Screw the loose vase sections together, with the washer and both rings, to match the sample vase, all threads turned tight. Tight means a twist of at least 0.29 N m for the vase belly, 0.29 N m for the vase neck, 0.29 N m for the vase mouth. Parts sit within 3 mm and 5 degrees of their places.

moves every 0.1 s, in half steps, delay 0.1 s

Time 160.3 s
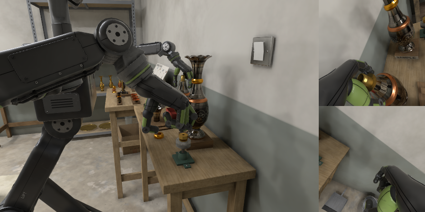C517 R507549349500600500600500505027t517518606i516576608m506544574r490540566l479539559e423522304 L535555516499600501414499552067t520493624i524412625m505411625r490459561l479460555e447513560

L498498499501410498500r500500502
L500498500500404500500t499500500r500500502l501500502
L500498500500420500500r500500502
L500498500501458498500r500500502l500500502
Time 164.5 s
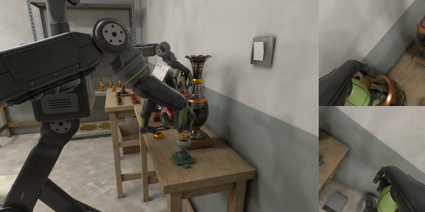C517 R506549348500600501600500505027t517518606i516576608m506544574r490540566l479539559e423522303 L535555513502600500401502513037t523478623i523428625m505424624r490458556l478458551e446512560

hold
hold
L497540507502504505500
L497542507502516505500
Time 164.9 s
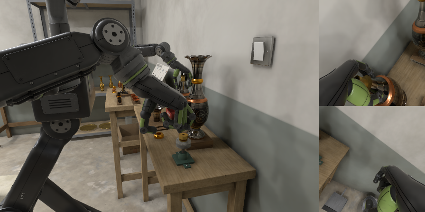C517 R506549348500600500600500505027t517518606i516576608m506544574r490540566l479539559e423522303 L535556513502600500402502517037t525478623i523427625m505424624r490458556l478458551e446513560

L498544505500528504500
L497544507500524504500
Lt494472492m500516496r500499500
hold
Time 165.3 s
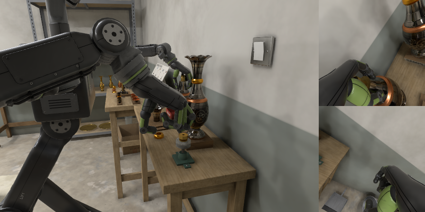C517 R506549348500600501600499505027t517518606i516576608m506544574r490540566l479539559e423521303 L534556512502600499405503531035t526476622i523429624m506424624r490458556l478458551e446514560

hold
L503504508503496503500t496486497i499506499m500508499
L499504511502490505500t499500500i500500501m500501500
Lt501503500i500498500m500498500r500501500
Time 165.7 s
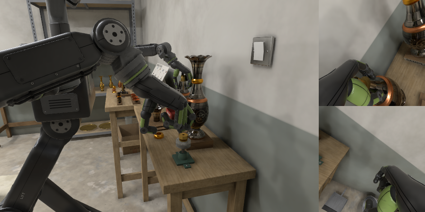C517 R506549348500600500600500505027t517518606i516576608m506544574r490540566l479539559e423522303 L534556513501600500404501529035t525476623i523429625m506423625r490457556l478458551e446513560

L496506505502498501500t501504500i500496500m500496500
L496504505502504501500t497512501i500489500m500490500r500501502l500501501
L497498503502508501500t492515501i500487500m501488500r500500504l500500503
L497486501500504500500t490512501i500488500m501493500r500501505l500501503
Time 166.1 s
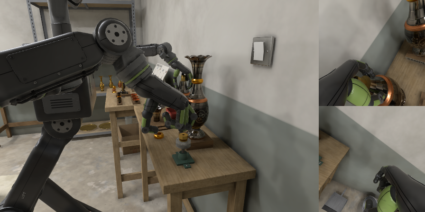C517 R506549348500600500600500505027t517518606i516576608m506544574r490540566l479539559e423522304 L535556514500600500404500529050t525484623i524421625m506417625r490458557l478459552e446513560

L498470499500498500500t492505501i500496500m501500501r500501509l501502506
L498442499500492500500r500501505
L501416498500488500500r500501503
L499412493500486500500t499499500r500500501l500500502e509462491
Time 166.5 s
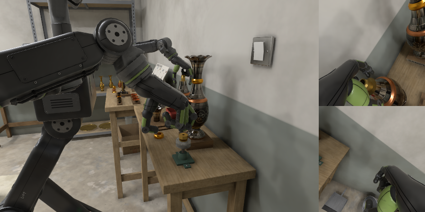C517 R507549348500600500600500505027t517518606i516576608m506544574r490540566l479539559e423522304 L535548514500600500404500527064t516492624i524414625m507414625r490459565l479461558e446511560

L493428486500488500500e507460490
L483464470500490500500e505478494
L473500453502492501500e507490494
L464534440502492501500
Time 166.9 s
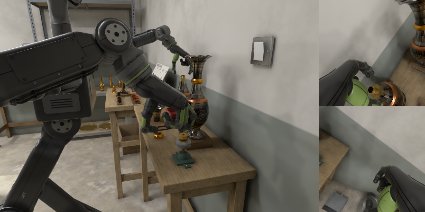C517 R506549348500600500600500505027t517518606i516576608m506544574r490540566l479539559e423522304 L532536509500600500402500518062t515492624i524414625m507414625r490460566l478461559e448504558

L455556431
L448568430
L444574439499502502500
L442578449499504502500
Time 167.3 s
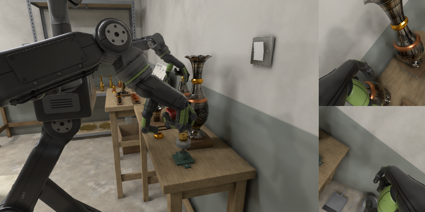C517 R506549348500600500600500505027t517518606i516576608m506544574r490540566l479539559e423522304 L523548494500600501401500515062t515492624i524414625m507414625r490460566l478461559e449506557

L440580457499506502500
L443582456e511528496
L449584453499500502500
L458586448501496503500
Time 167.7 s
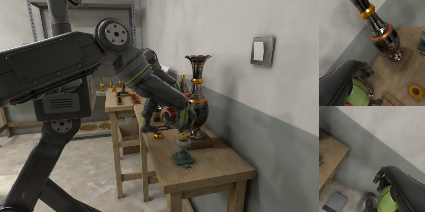C517 R506549348500600500600500505027t517518606i516576608m506544574r490540566l479539559e423522304 L511566484499600501402499518062t515492624i524414625m507414626r490460566l478461559e451512557

L463588446502494501500
L469586448500494500500
L472582454500494500500e541558464
L482570472e528542473
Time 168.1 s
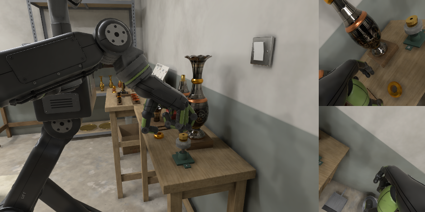C517 R506549348500600500600500505027t517518606i516576608m506544574r490540566l479539559e423522304 L504585473498600501401498514062t515492624i524414625m507414626r490460566l478461559e460523551

L490552489500498500500e510532487
L496526500
L497508503
hold
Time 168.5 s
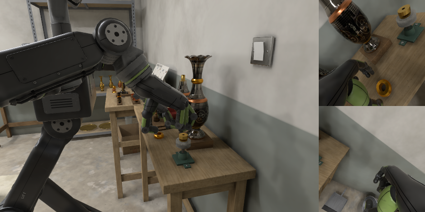C517 R506549348500600500600500505027t517518606i516576608m506544574r490540566l479539559e423521304 L502595470498600501401498512062t515492624i524414625m507414626r490460566l478461559e463531547

hold
L499512493499500497500
L497526488497500497500
L496534489497500497500
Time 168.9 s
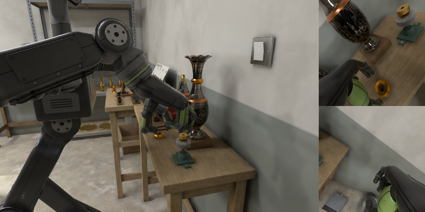C517 R506549348500600500600500505027t517518606i516576608m506544574r490540566l479539559e423521304 L502597469499600501401499512062t515492624i524414625m507414626r490460566l478461559e464532547

L496536494
L497534497
L497528501
L497514501
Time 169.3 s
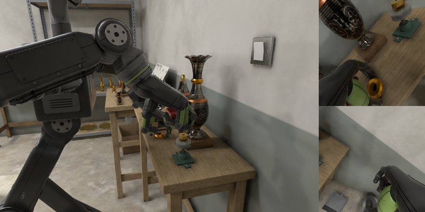C517 R506549348500600500600500505027t517518606i516576608m506544574r490540566l479539559e423521304 L502604467500600500401500512062t515492624i524414625m507414626r490460566l478461559e464538545

L499504502
hold
hold
Lt500494500i500507500m500506500
Lt500488500i500513500m500512500
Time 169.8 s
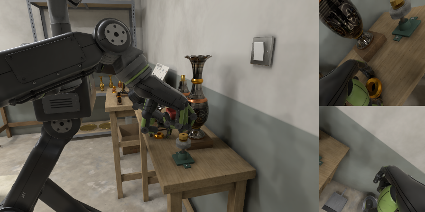C517 R506549348500600500600500505027t517518606i516576608m506544574r490540566l479539559e423521304 L502605467501600500401501512062t515492624i524414625m507415625r490460566l478461559e463539545

Lt500488500i500512500
Lt500489500i500511500m500512500
Lt500501500i499500500m499500500
Lt500496499i500501499m500501499r500500499
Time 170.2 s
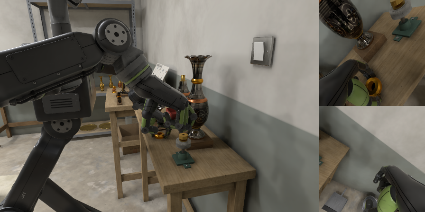C517 R506549348500600500600500505027t517518606i516576608m506544574r490540566l479539559e423521304 L502605467501600500401501512044t515483625i524426626m507424626r490460566l478461559e463539545

Lt501491498i499502499m500503499r500500497l501500497
Lt501489498i500505499m500504499
Lr500500497
Lt500489499i499507500m500506499r500500497l501499498
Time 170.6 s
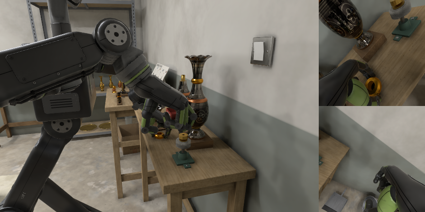C517 R506549348500600500600500505027t517518606i516576608m506544574r490540566l479539559e423521304 L502605467500600500401500512043t515482624i524425625m507423625r490460563l479461557e463539545

Ll501499498
Lr500500497l500500498
Lr500500497l500500498
L497500503
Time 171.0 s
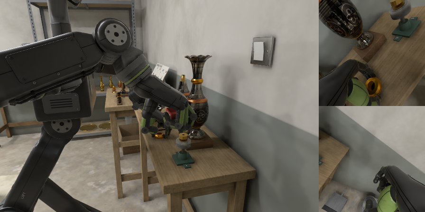C517 R506549348500600500600500505027t517518606i516576608m506544574r490540566l479539559e423521304 L502605467501600500401501512043t515482624i523426626m507424625r490460560l479460554e463539545

L497492503t501489498r500499497l500499498
L498480504e506482501
L503456508e504468506
L505434513r500499499l500499499e499456513
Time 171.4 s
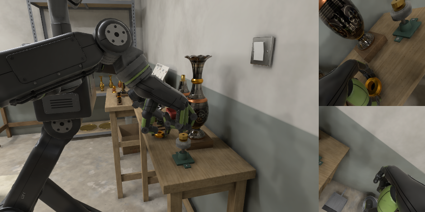C517 R506549348500600500600500505027t517518606i516576608m506544574r490540566l479539559e423522304 L502602468500600500401500512043t515482624i523426626m507424625r490459557l479459552e464538545

L508414526500502500500e487440525
L511402538e473432536
L515398544500502500500r499499499e465426537
L516398547500502500500
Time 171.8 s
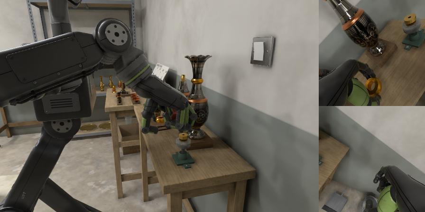C517 R506549348500600500600500505027t517518606i516576608m506544574r490540566l479539559e423521304 L504584474500600500401500513043t515482624i523426626m507424625r490458556l478458551e461526551

L520400549500504500500
L525402551
L528404555
L530406555500502500500
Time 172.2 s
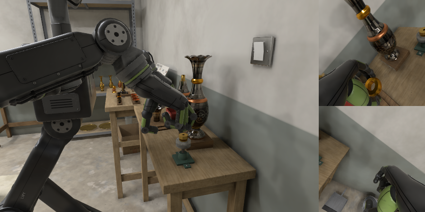C517 R506549348500600500600500505027t517518606i516576608m506544574r490540566l479539559e423522304 L509563484500600500401500515043t515482624i523426626m507424625r490458556l478458551e451513557

L531408556
L535410558500502500500e475466506
L539414560e484468501
L544418562
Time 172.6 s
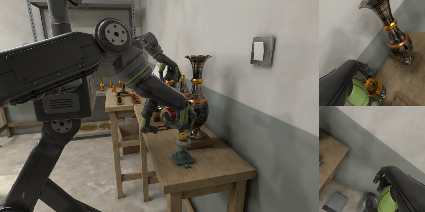C517 R506549348500600500600500505027t517518606i516576608m506544574r490540566l479539559e423522304 L516543496500600500401500517043t515482624i523426626m507424625r490458556l478458551e444506560

L556432565500498500500
L565446565
L569470560500496500500
L566490552500494500500
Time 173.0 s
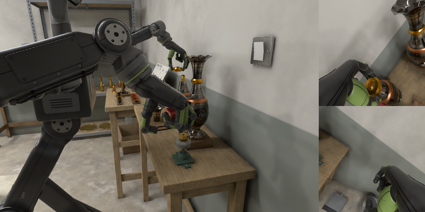C517 R506549348500600500600500505027t517518606i516576608m506544574r490540566l479539559e423522304 L529530510500600500401500516043t515482624i523426626m507424625r490458556l478458551e445502559

L548510535503494499500
L523520517
L504516506501498498500
L497504503
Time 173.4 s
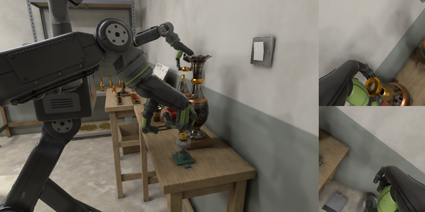C517 R507549348500600500600500505027t517518606i516576608m506544574r490540566l479539559e423522304 L538532516499600500401499513043t515482624i523426626m507424625r490458556l478458551e450503556

hold
hold
L489502495e492494503
L480506491
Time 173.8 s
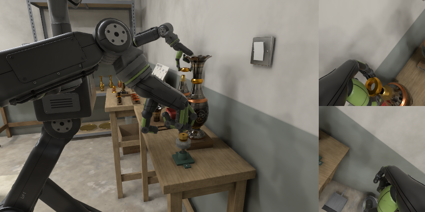C517 R506549348500600500600500505027t517518606i516576608m506544574r490540566l479539559e423522304 L538533516500600500401500512043t515482624i523426626m507424625r490458556l478458551e450503557

L484512493
L490518498
L496514500
L497504501
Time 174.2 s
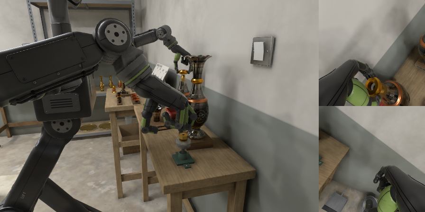C517 R506549348500600500600500505027t517518606i516576608m506544574r490540566l479539559e423522304 L535536515500600500401500512043t515482624i523426626m507424625r490458556l478458551e448504558

hold
hold
hold
hold
L497496501
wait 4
L497500501
L497502501
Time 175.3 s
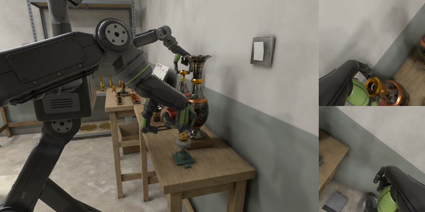C517 R506549348500600500600500505027t517518606i516576608m506544574r490540566l479539559e423522304 L535536515500600500401500512043t515482624i523426626m507424625r490458556l478458551e448504558

L497506501
L497508501
L497510501
L497510501
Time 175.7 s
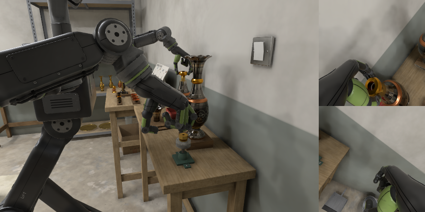C517 R506549348500600500600500505027t517518606i516576608m506544574r490540566l479539559e423522304 L535537515500600500401500512043t515482624i523426626m507424625r490458556l478458551e448504558

L497508501
L497508501
L497508501t502489498i500506498r500499500
L497510501
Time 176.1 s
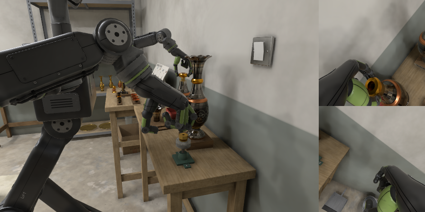C517 R506549348500600500600500505027t517518606i516576608m506544574r490540566l479539559e423522304 L535540515500600500401500512043t515482624i523426626m507424625r490458556l478458551e447505558

L497510501
L497508501
L497508501
L497510501
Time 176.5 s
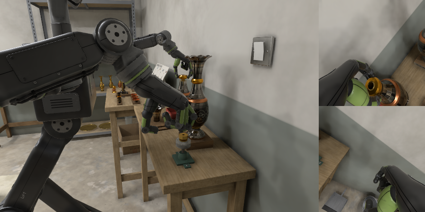C517 R506549348500600500600500505027t517518606i516576608m506544574r490540566l479539559e423522304 L535542515500600500401500512043t516482624i524426625m507424625r490457556l478458551e447506559

L497510501
L497508501
L497508501
L497506501
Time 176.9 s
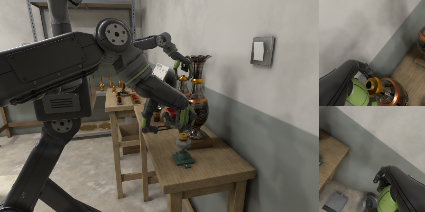C517 R506549348500600500600500505027t517518606i516576608m506544574r490540566l479539559e423522304 L535545515500600500401500513043t516482624i524426625m507424625r490457556l478458551e447508559

hold
L497498501
hold
hold
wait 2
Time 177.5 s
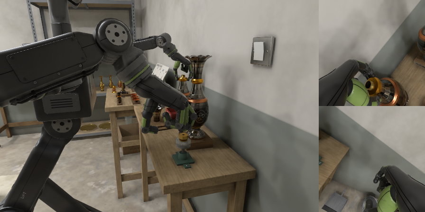C517 R506549348500600500600500505027t517518606i516576608m506544574r490540566l479539559e423522304 L535545515500600500401500512043t516483624i524426625m507424625r490457556l478458551e447508559

hold
L497496501t500494500i499503500m500503500
L497492501t500499500i500501500m500501500
L497484501t500502500i500498500m500498500
L498474499t500504500i500496500m500496500
L498452499t500505500i500494500m500494500r500501502l500501501
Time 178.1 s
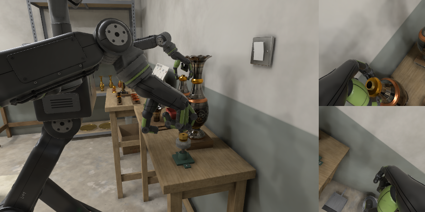C517 R507549348500600500600500505027t517518606i516576608m506544574r490540566l479539559e423522304 L535543515500600500401500512046t516484624i524424625m507422625r490457556l478458551e447507559

L498436504497500501500i500494500r500502503l501502503
L494446519490500502500m500498500r500503504l500501503
L488466541479500502500r500501506l501501505
L479498570465500504500r500500504
